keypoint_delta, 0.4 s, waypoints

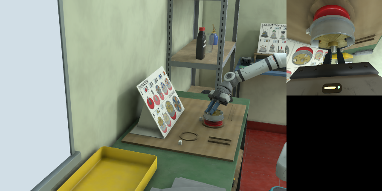R 358 703 1693, -58 66 -48, 63 0 -77, 16. Base. Camera 799, 0 34 94, 100 0 0

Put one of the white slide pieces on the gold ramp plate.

R499499500492502512511502488 B500500500
